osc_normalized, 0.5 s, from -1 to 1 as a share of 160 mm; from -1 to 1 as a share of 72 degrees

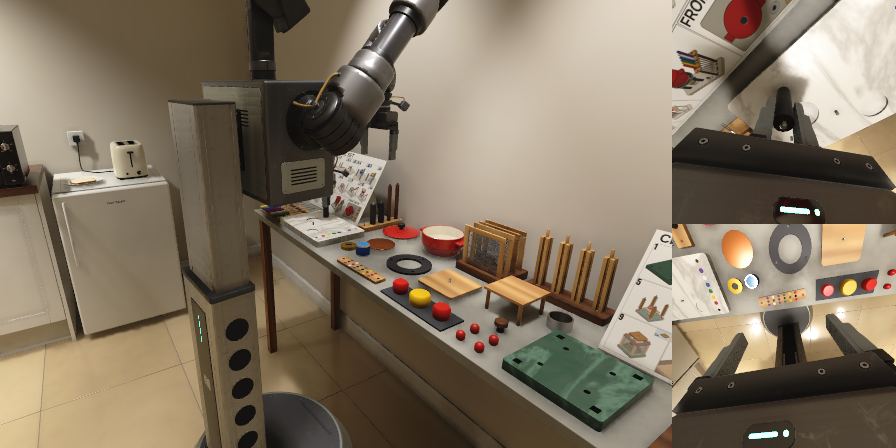R 383 -61 381, 0 0 -100, 0 -100 0, 110. L 528 405 89, 0 0 -100, -85 -53 0, 24. Base. Camera -448 -951 587, 57 75 -33, 80 -60 0

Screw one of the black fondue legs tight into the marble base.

[0.000, 0.000, 0.000, 0.000, 0.000, 0.000, -1.00, 0.000, -0.001, -0.001, -0.001, 0.000, -0.694, 1.00, 0.000, 0.000, 0.000]
